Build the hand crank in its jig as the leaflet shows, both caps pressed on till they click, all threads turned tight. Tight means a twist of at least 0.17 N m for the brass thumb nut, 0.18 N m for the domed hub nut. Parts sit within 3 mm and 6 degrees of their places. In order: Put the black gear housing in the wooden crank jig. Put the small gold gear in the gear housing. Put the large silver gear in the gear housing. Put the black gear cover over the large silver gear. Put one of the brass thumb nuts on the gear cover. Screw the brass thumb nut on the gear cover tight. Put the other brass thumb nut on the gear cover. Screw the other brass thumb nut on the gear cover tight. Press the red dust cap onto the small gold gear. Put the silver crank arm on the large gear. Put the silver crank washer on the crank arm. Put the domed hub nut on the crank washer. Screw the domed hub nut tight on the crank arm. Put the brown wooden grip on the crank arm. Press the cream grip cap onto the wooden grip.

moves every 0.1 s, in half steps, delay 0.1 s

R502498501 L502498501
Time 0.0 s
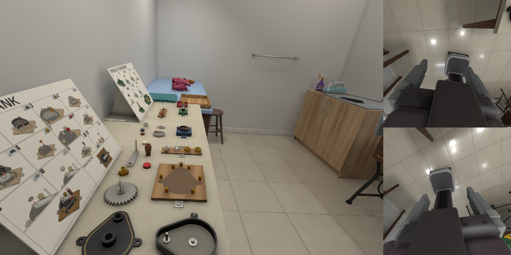C523 R605538334500600500522500598094e643422334 L543551247501600500521500598094e591444245

B502498500
B506494500
B511489499
B517483499
B524477499
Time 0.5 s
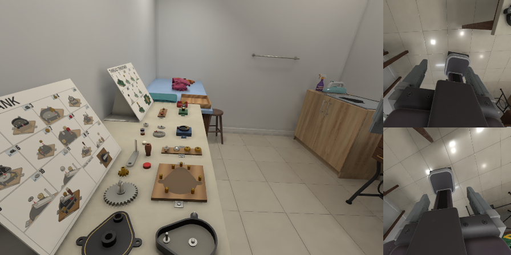C523 R602537339500600500522500598094e640422339 L540551252501600500521500598094e587444251

B529471499
B534466498
B538462498
B542458498
B545455498
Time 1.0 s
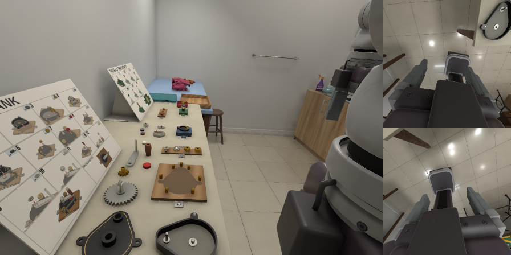C523 R588538362500600500522500597094e626422361 L525551275501600500522500598094e573444273

B549452498
B550451497
R501500502 B551450497
B552449498
B552449498
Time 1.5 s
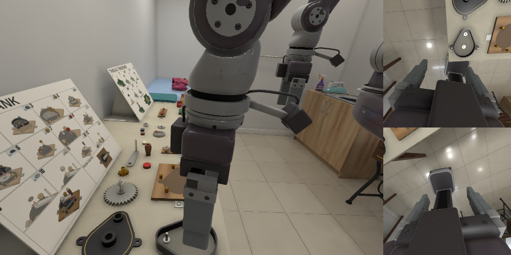C523 R568538394500600500523500597094e606422393 L504551308501600500522500597094e552444305

B551449497
B549450497
B547453498
B544457498
B541460498
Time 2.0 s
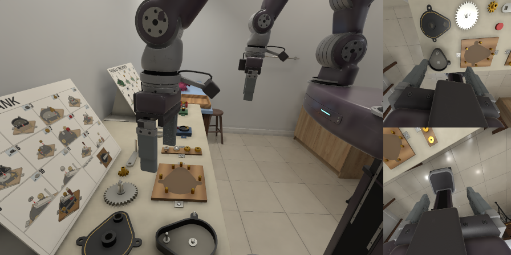C523 R549538425500600500524500597094e588422424 L485551340501600500523500597094e533444336

B536464498
B532468498
B527474499
B521479499
B515485499
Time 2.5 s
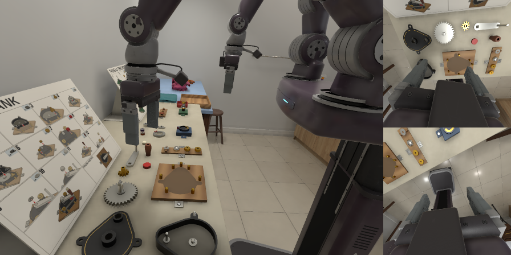C523 R537538445500600500525500597094e576422443 L473551360501600500524500597094e521444355

B509491500
hold
hold
hold
hold
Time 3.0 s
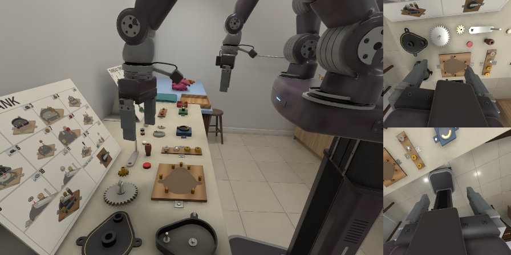C523 R536538447500600500525500597094e575422446 L472551362501600500524500597094e520444358

hold
hold
hold
hold
L505500497500498500460
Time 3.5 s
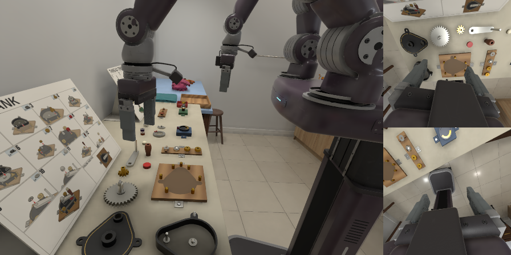C523 R536538447500600500525500597094e575422446 L471551362501600500524500597094e519444358

L515512483500490500460
L529526468500480500460
L541538455499470502467
L550548443499464502500
L552550439500462500500
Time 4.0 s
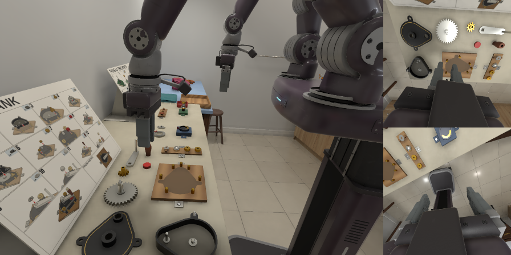C523 R536538447500600500525500597094e574422446 L479560353500600500504500600022e519445353

L551548441500462500500
L553550442499462502500
L553552440499462502500
L551554441498462499500
L550558443498464499500
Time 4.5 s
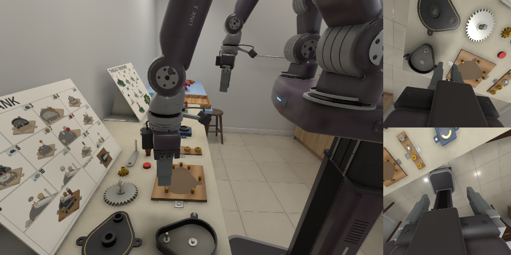C523 R536538447500600500525500597094e574422446 L492574337500600500469500595022e517451342

L539558457499472502500
L527554470499482502500
L514532487498492499500
L507510498
hold
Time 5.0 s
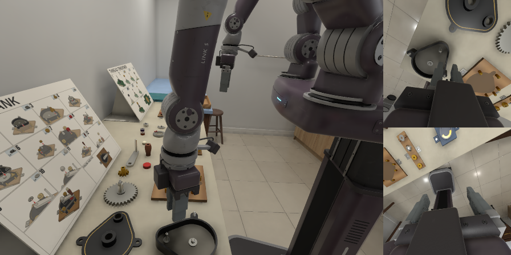C523 R536538447500600500525500597094e574422446 L498585330500600500455500589022e515460335

L502498501
L502502501
L504518499500498500500
L506534500
L504544499499498502500
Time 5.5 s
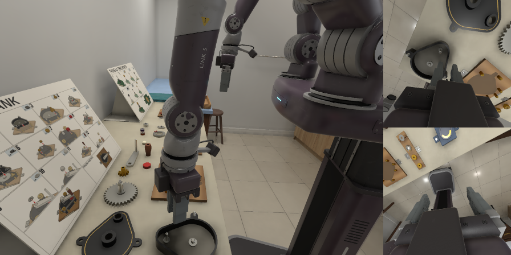C523 R536538447500600500525500597094e574422446 L498588330500600500454500589022e513463335

L502542501
L502524501
hold
hold
hold
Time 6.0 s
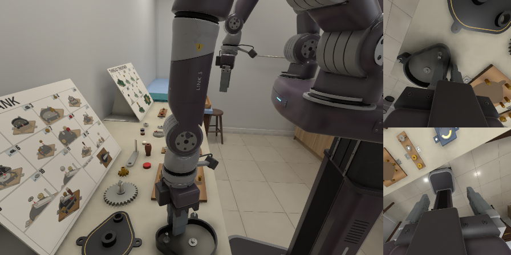C523 R536538447500600500525500597094e574422446 L499594330500600500454500589022e512469334

L502498501
L502498501
L504496501
hold
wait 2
L500498500500500500478
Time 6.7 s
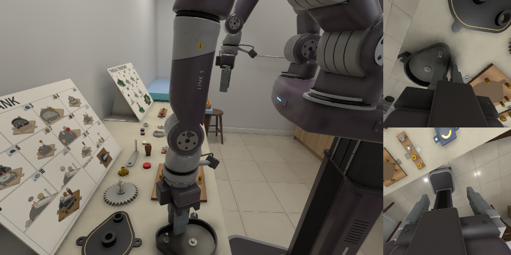C523 R536538447500600500525500597094e574422446 L499594330500600500454500589022e512468334

hold
hold
hold
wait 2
L502472501
L503444505500504500500
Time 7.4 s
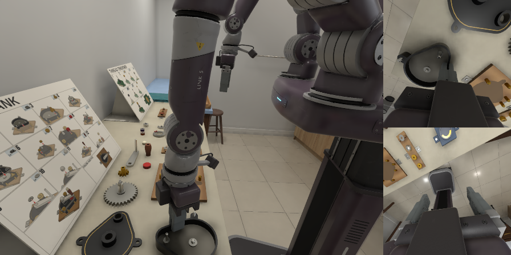C523 R536538447500600500525500597094e574422446 L499594330500600500454500589004e512467334

L505426526500522500500
L507424552500544500500
L509446575500564500500
L511476590499578498500
L511494596499586498500
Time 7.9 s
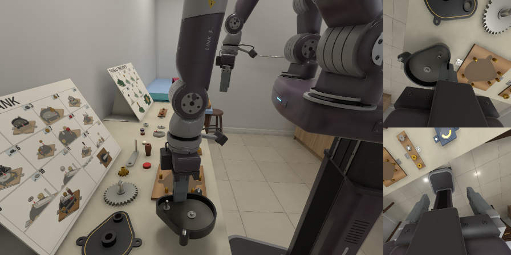C523 R536538447500600500525500597094e574422446 L500579342499600500488499599004e517454346

L511496598498586499500
L514494595500584500500
L518494596500586500500
L524498596500586500500
L528506588498580499500
